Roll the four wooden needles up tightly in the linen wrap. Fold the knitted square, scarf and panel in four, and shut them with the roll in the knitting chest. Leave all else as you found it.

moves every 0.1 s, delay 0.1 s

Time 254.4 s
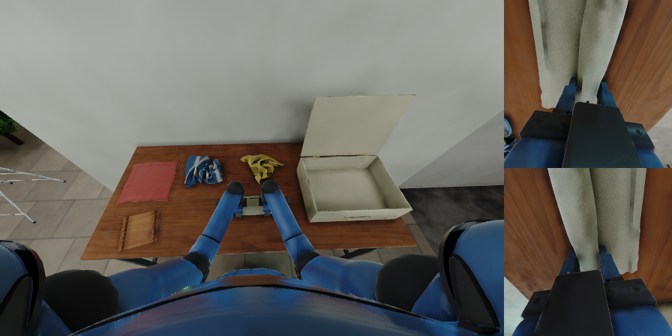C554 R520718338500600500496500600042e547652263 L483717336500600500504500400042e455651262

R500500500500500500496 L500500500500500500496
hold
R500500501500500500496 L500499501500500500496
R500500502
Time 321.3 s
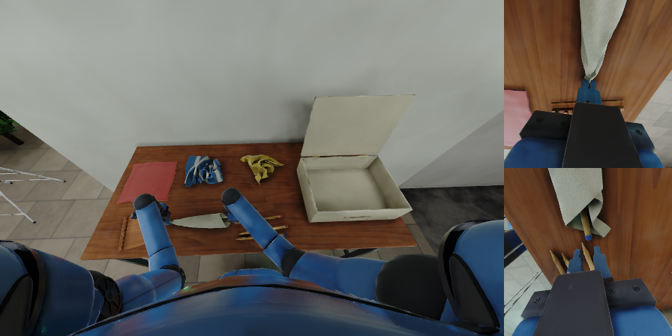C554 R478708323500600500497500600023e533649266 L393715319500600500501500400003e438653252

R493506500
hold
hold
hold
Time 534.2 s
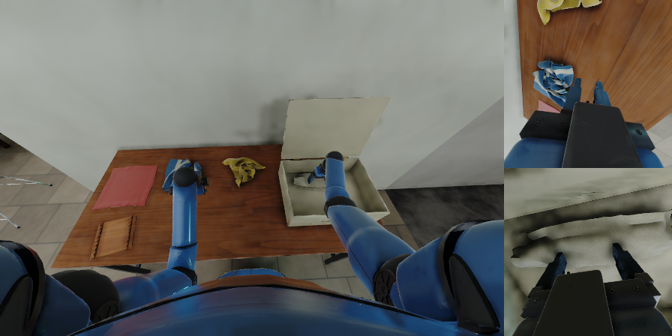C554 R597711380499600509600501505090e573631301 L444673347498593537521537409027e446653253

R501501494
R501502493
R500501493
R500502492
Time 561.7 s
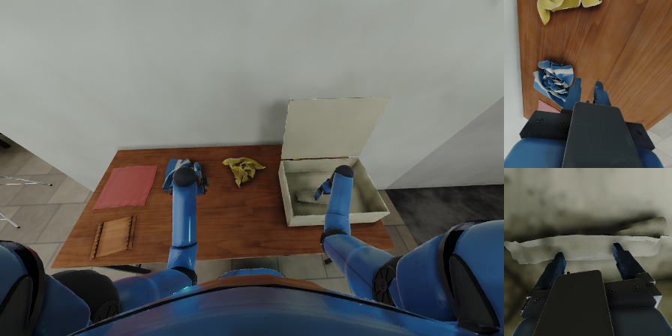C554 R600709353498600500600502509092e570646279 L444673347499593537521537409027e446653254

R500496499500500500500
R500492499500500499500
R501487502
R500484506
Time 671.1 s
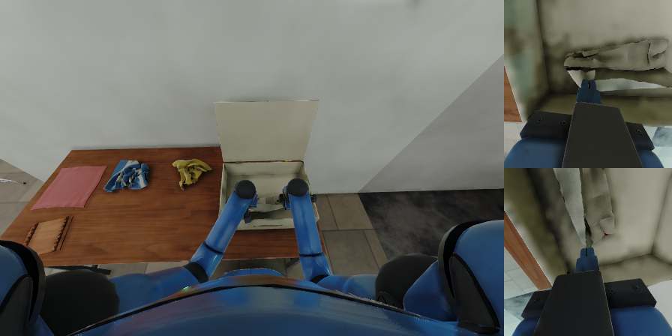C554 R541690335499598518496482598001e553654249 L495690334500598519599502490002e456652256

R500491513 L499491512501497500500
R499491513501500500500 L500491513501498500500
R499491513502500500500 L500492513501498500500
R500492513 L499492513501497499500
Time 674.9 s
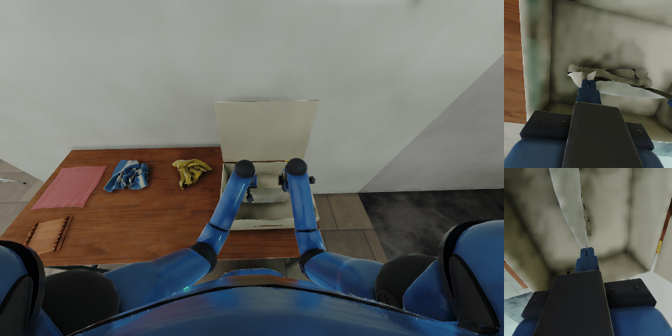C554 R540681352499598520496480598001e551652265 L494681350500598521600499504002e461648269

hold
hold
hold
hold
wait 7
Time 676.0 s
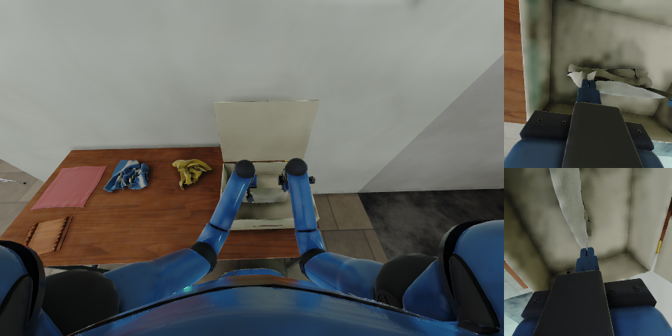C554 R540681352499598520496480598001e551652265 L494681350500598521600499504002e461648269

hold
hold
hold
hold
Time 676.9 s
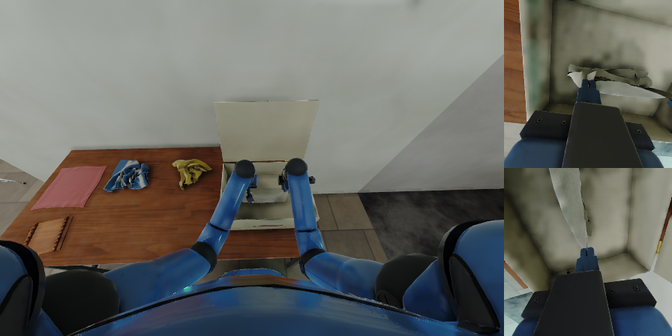C554 R540681352499598520496480598001e551652265 L494681350500598521600499504002e461648269

hold
hold
hold
hold
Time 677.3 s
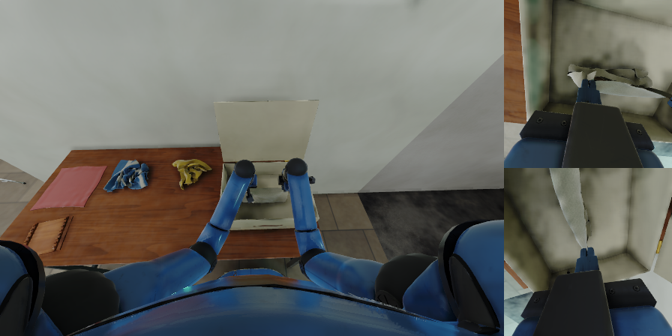C554 R540681352499598520496480598001e551652265 L494681350500598521600499504002e461648269

hold
hold
hold
hold
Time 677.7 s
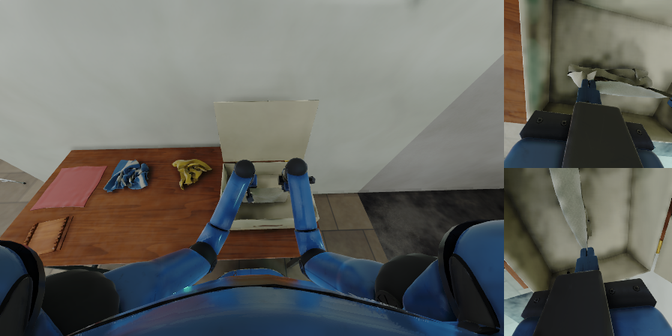C554 R540681352499598520496480598001e551652265 L494681350500598521600499504002e461648269

hold
L500500499
R500501497500499500500 L500501497500502501500
R500502493499498499500 L500502493499504501500
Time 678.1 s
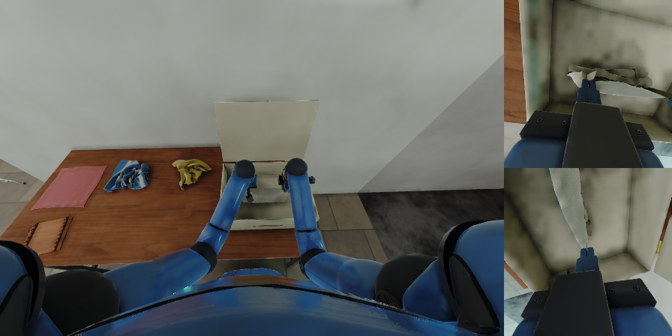C554 R540681352499598520496480598001e551652265 L494682350500598521600499504002e461648269

R501503488498497499500 L501503489499507501500
R501505485498495499500 L501504485499509502500
R500506483498494499500 L500506482498511502500
R500506482497494499500 L500506482498512502500
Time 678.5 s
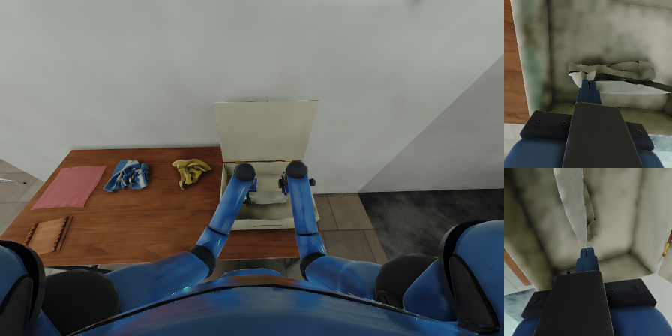C554 R541683346499598518490482598001e552653260 L494683344500598519600502492002e459650264

R501506481497494499500 L501506481498512502500
R501507481497494499500 L501507481498512502500
R500507481497494499500 L501507481498513502500
R500506481497494499500 L501506481498513502500
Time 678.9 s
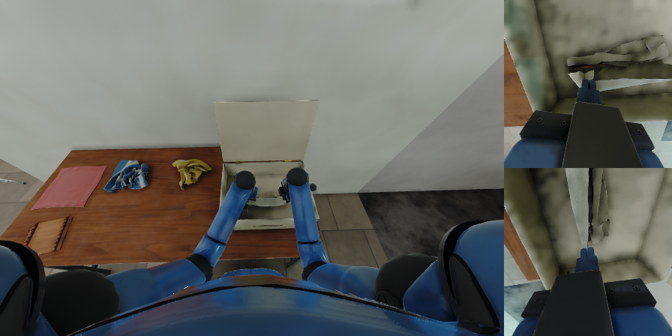C554 R541686338499599513481487597001e553654254 L494686336500599517596504473002e457652258

R501506482497494499500 L500506483499511502500
R501506484498495500500 L500506485499510502500
R500504488498496500500 L500504488499508502500
R500503492 L500503491499506501500
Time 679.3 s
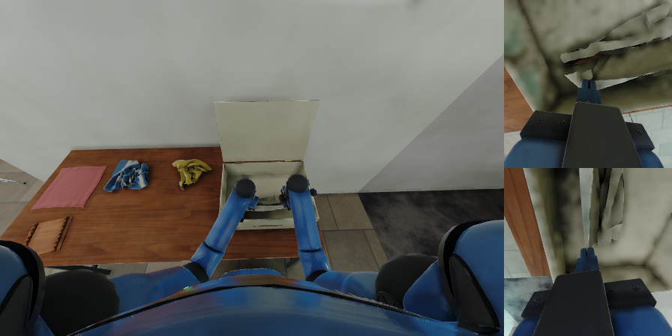C554 R541689331499599510473490596001e553654250 L495689330500599515591506459002e456653255

R500502496500498500500
hold
hold
hold
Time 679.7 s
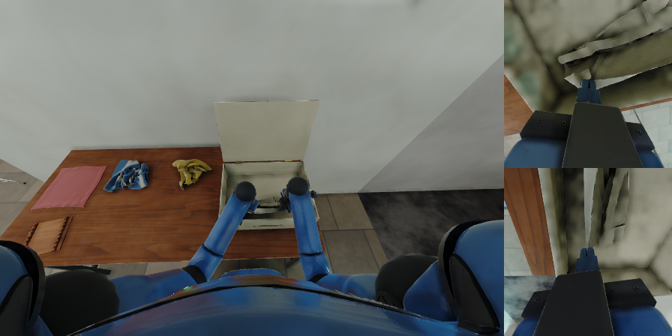C554 R541690329499600509470491595001e553654248 L495690328500599514589507454002e455653253

hold
hold
hold
hold
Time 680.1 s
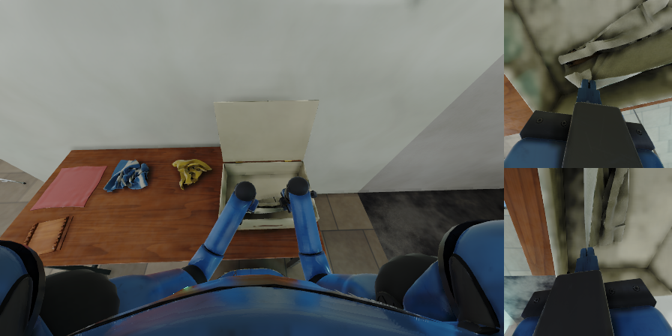C554 R541690329499600509470491595001e553654248 L495690328500599514589507454002e455653253

hold
hold
hold
hold
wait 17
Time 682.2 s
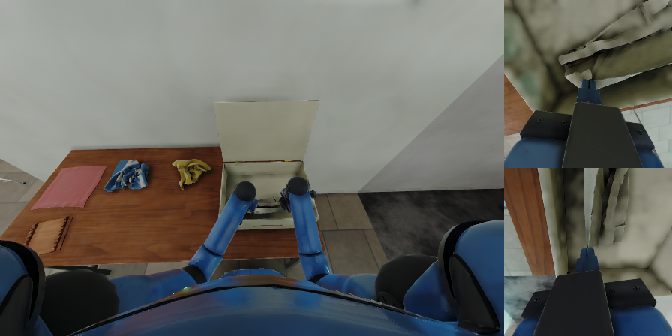C554 R541690329499600509470491595001e553654248 L495690328500599514589507454002e455653253

hold
hold
hold
hold
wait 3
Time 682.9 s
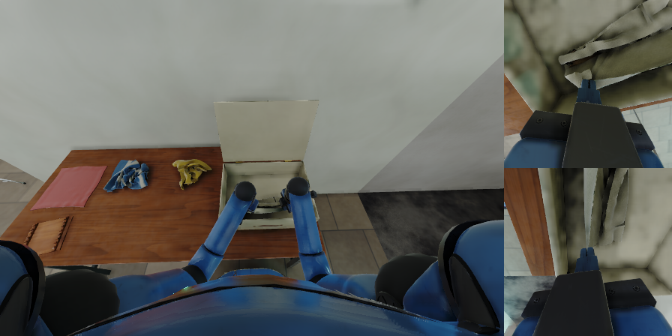C554 R541690329499600509470491595001e554654248 L495690328500599514589507454002e455653253

hold
hold
hold
hold
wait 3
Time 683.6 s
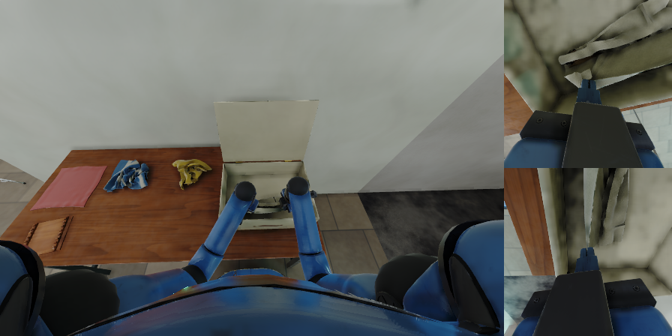C554 R541690329499600509470491595001e553654248 L495690328500599514589507454002e455653253

hold
hold
hold
hold
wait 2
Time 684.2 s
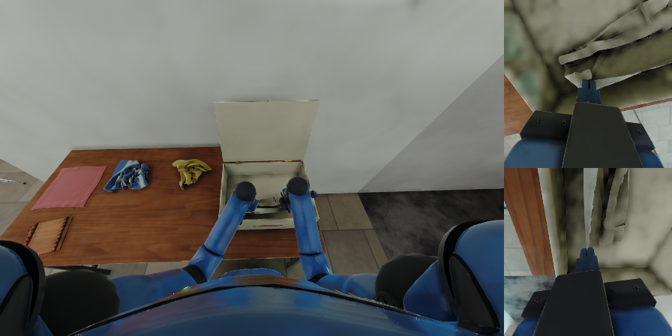C554 R541690329499600509470491595001e553654248 L495690328500599514589507454002e455653253

hold
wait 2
R500498502501499499500 L500498501
R500496504501498499500 L500497503501499500500
R500495506502496500500 L500495506
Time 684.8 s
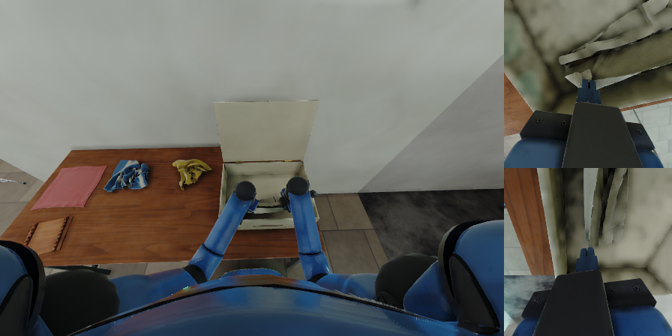C554 R541689330500600510469491595001e553654249 L495689328500599515589507455002e455653254

R500494508503494500500 L500494508501498500500
R500493510503493499500 L500493510502498500500
R500493511503493499500 L499493510502498500500
R500493511504493499500 L499492511502498499500
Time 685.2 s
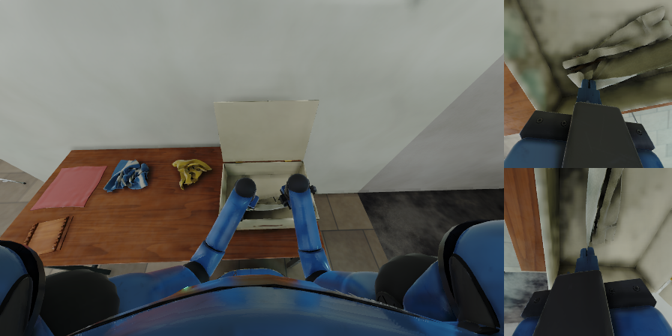C554 R541686334500599514460487591001e553654251 L495686332499599517590508458002e456652256

R500492511504493499500 L499492511502498499500
R500492511503493499500 L500492511502497500500
R500492511503493499500 L500492510502497500500
R499492511503493498500 L500492511502498500500
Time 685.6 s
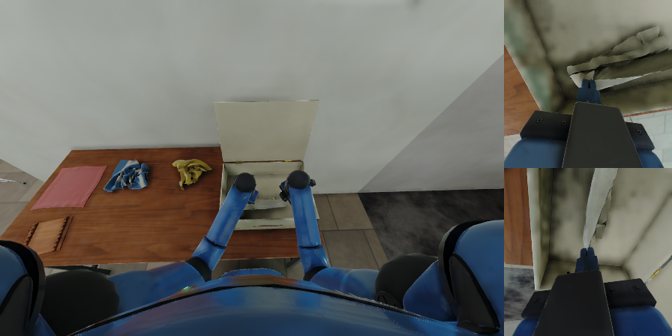C554 R541683339499598519450483585001e553654254 L494683337500598520592508462002e458651259

R499492511503493498500 L499492511502498500500
R499492510502493499500 L499492510502498500500
R500492510502493499500 L500492510502498499500
R500492510502493498500 L500492510501498499500
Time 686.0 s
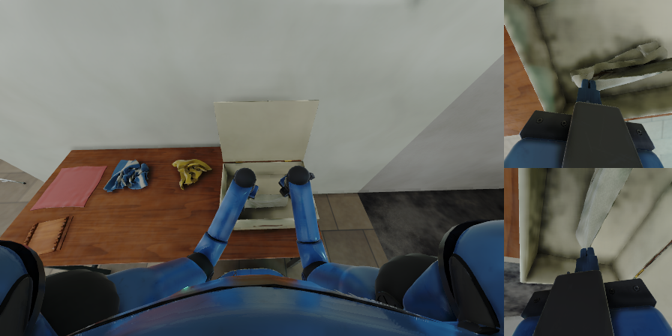C554 R541680344499597522441482578001e552653258 L494680342499597523593509465002e459650262

R500492510501493498500 L499492510501497500500
R499492510501493499500 L499491511502497500500
R500492511502493499500 L500491511502498499500
R500493509502494498500 L500493509501498499500
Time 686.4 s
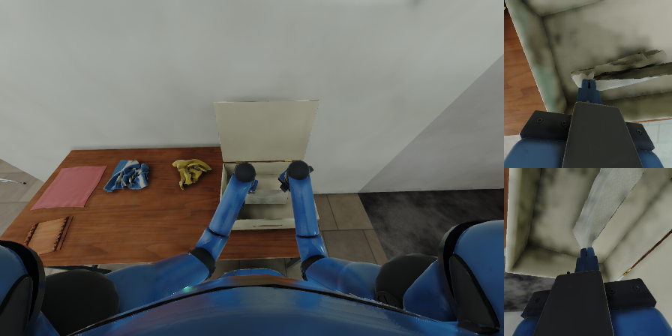C554 R541676348499597524432482571001e552652262 L494676347499597525594509468002e460649266

R499494508501495498500 L500493508501498500500
R499495506501495499500 L500494506501499500500
R500496504 L500496504501499500500
L500498502
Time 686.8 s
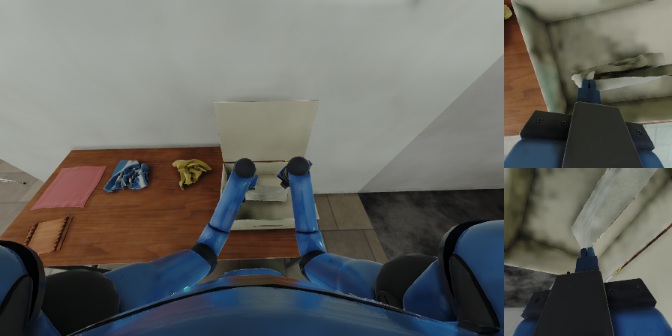C554 R541674351499597526427482566001e551652265 L494674349499597526595509471002e461648268

R500499501500499500500 L500499501
hold
hold
hold
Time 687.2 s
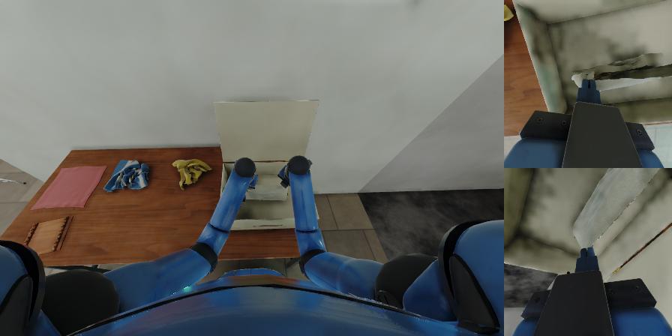C554 R541674352499597526427482566001e551652265 L494674350499596526595509471002e461648269

hold
hold
hold
hold
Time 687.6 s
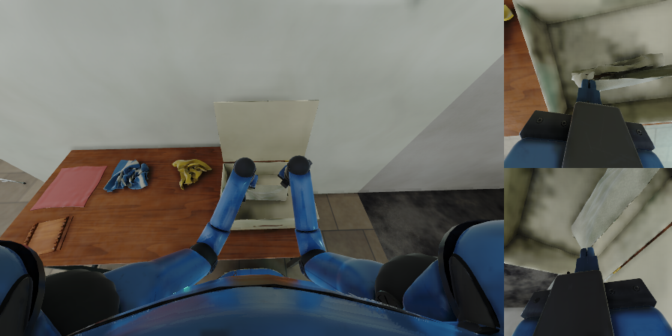C554 R541674352499597526427482566001e551652265 L494674350499596526595509471002e461648269

hold
hold
hold
hold
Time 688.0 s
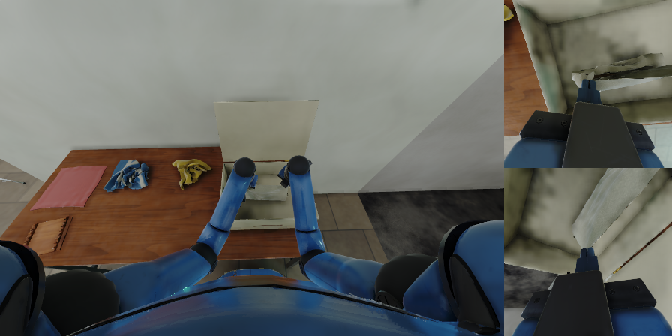C554 R541674352499597526427482566001e551652265 L494674350499596526595509471002e461648269

hold
hold
hold
hold
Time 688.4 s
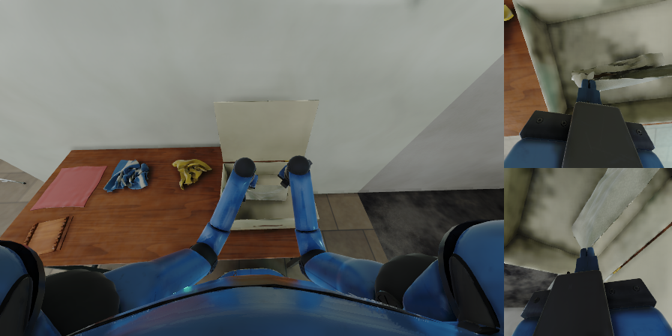C554 R541674352499597526427482566001e551652265 L494674350499596526595509471002e461648269

hold
hold
hold
hold
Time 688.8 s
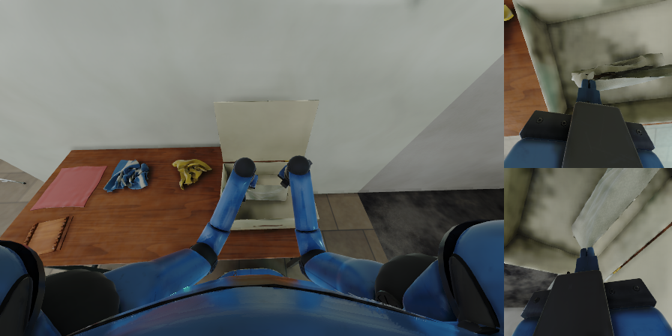C554 R541674352499597526427482566001e551652265 L494674350499596526595509471002e461648269

hold
hold
hold
hold
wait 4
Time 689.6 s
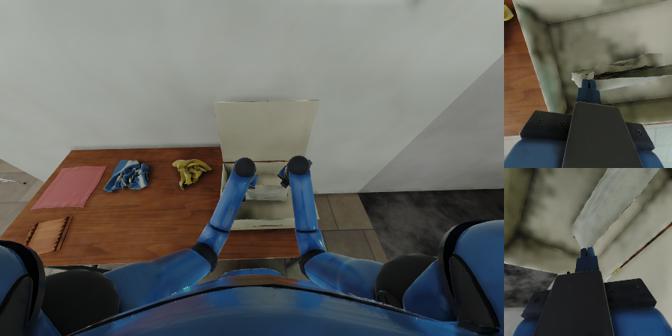C554 R541674352499597526427482566001e551652265 L494674350499596526595509471002e461648269

hold
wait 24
R500500499
R500501497500502500500 L500501497499503500500
R500502494499504501500 L500502494499506501500
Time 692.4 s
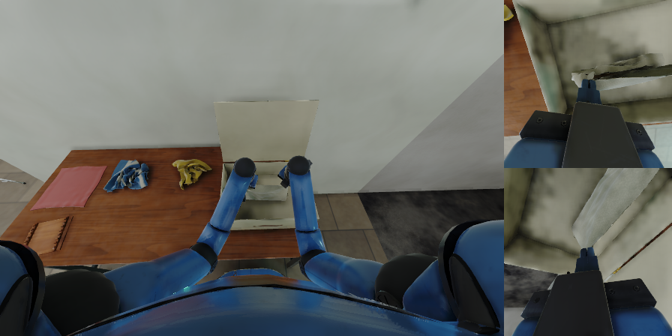C554 R541674351499597526428482567001e551652265 L494674349499597526595509469002e461648268

R500504491499506502500 L500503492499508502500
R501505488499507502500 L500505489499511503500
R501507485498508502500 L501506487498513503500
R500507484498510502500 L501506486498515503500
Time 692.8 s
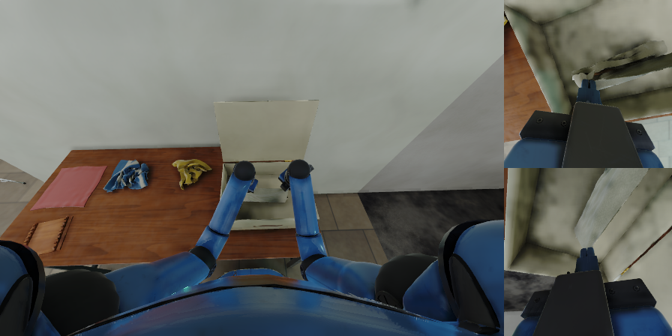C554 R541677346499597524435481574001e552653261 L494676345500597524588511455002e460649265

R500508484498510502500 L501506486498515504500
R501508485498509502500 L500507486498515504500
R501509486498509502500 L500508486498515503500
R500510486498508501500 L500510485498514503500
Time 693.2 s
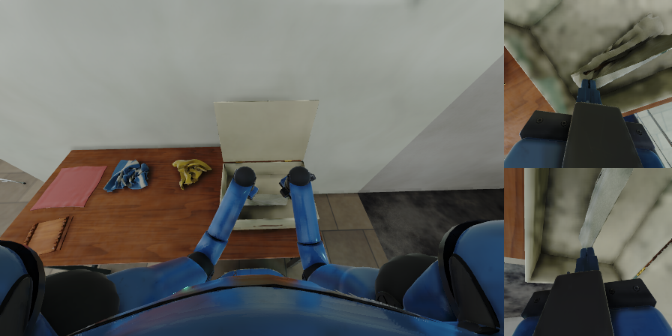C554 R541680340499598521448482583001e553654255 L494680339500598521575514435002e458651261

R500510486498507501500 L500510485498513503500
R501510487498507501500 L501511485498512502500
R501511487498506501500 L501512486498512502500
R500511486498506501500 L500511486498512502500
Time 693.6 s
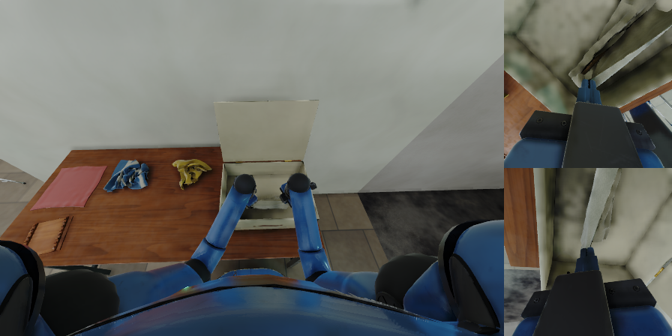C554 R541685334500598518457484589001e553654249 L495685333500598518560515422002e457652256

R500511486498507501500 L500511485498511502500
R501510487498507501500 L501511486498511502500
R501509488498506501500 L500511487498511502500
R500508489499505501500 L500509488498510502500
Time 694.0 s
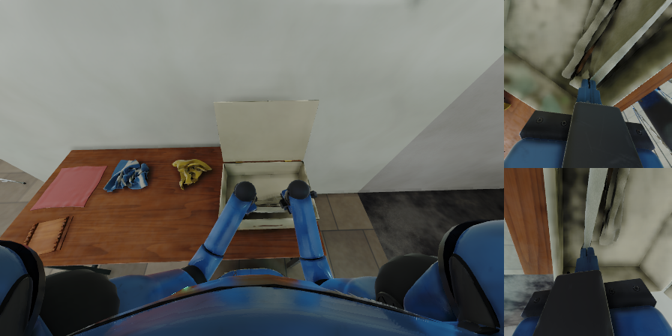C554 R541690328500599515466486593001e554654244 L495690327500599515546514412002e454653252

R500507492499504501500 L500507491499507502500
R501505494499503500500 L500505494499505501500
L500503497
L500501499500501500500
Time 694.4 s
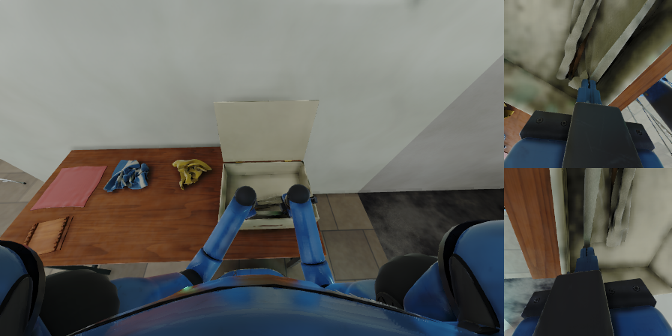C554 R542692325500599514471487595001e555654241 L495692324500599514538513409002e453653250

hold
R500500500
hold
hold
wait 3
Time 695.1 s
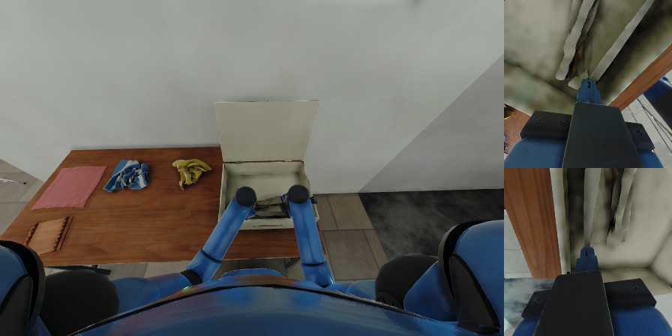C554 R542692325500599514470487595001e555654241 L495692324500599514538513409002e453653250

hold
hold
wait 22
R500499500 L499499500
R500498502500499500500 L499498502500498500500
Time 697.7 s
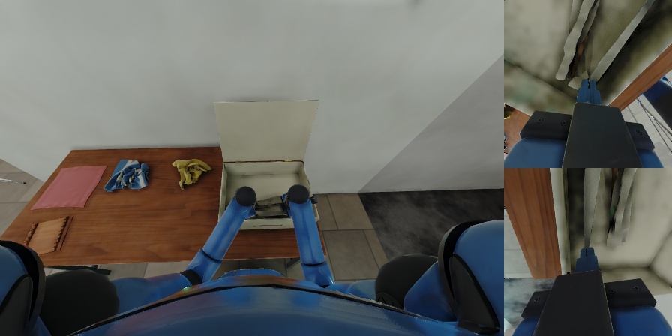C554 R541692325500599514470487595001e555654241 L495692324500599514538513409002e453653250

R500496504501499500500 L500496504500496500500
R500494506501498500500 L500493506501494499500
R500491508501497499500 L499491508502493499500
R500490510502496499500 L499490509502491498500
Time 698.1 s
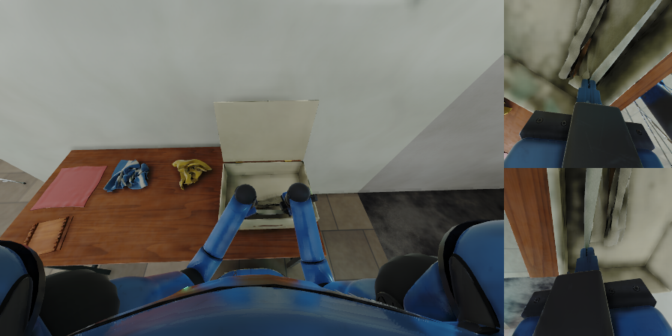C554 R541690327499599515468486594001e554654243 L495690326500599515545514412002e454653251

R500489511502496499500 L500490510502490498500
R500489510502496499500 L500489511501489499500
R500489511502495500500 L499489511501489499500
R500489511501496500500 L499489510502489498500
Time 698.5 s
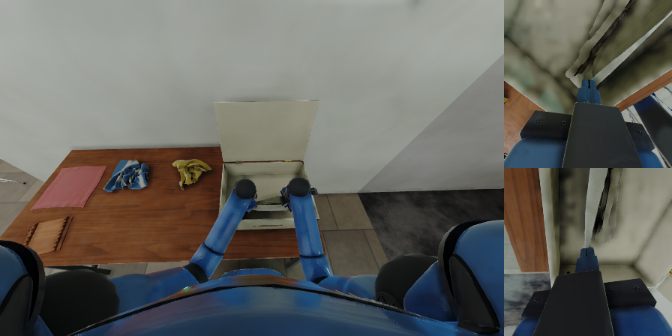C554 R541685333499598518461483590001e554654248 L495685331500598518560514421002e456652255

R500489511501496499500 L500489511502489498500
R499489511502495499500 L500488511502489498500
R499490511502495499500 L499489511502489498500
R500491512502493498500 L499491512502488498500
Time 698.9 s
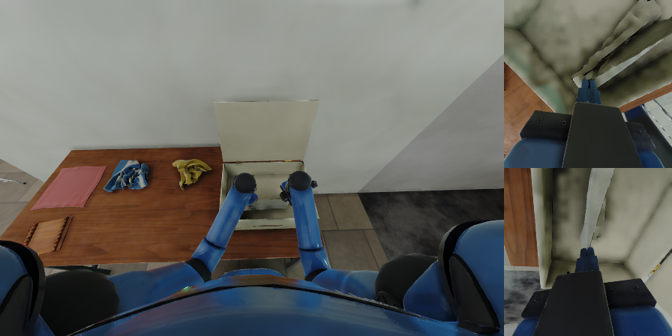C554 R541680338499598520454482587001e553654253 L494680336500598521573514433002e458652259

R500493513502491498500 L499492513502487498500
R500493514502490498500 L499493513502487497500
R500493514502490498500 L500494514501487496500
R499494513501491498500 L500494513501487497500
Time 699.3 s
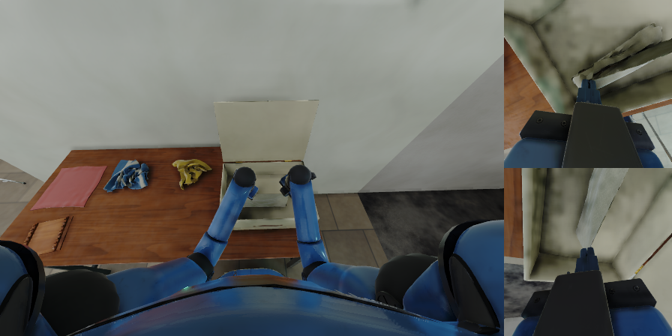C554 R541677344499597523442481579001e552653258 L494677342500597523585512449002e459650263

R499495511501492498500 L499495511501488498500
R500496508501493498500 L500496509501491498500
R500497505501495499500 L500497506501494498500
R500498503
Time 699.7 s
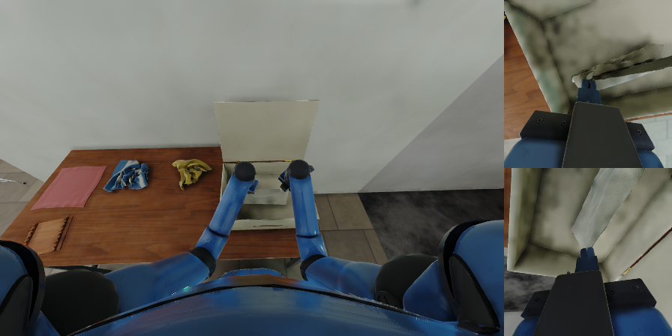C554 R541676348499597524433482572001e552652262 L494676346499597524592510462002e460649266

L500498500
hold
hold
hold
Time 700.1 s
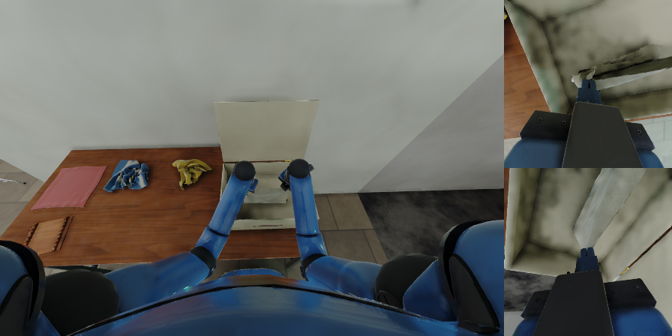C554 R541675348499597524433481572001e552652262 L494675346500597524592510462002e460649266

hold
hold
hold
hold
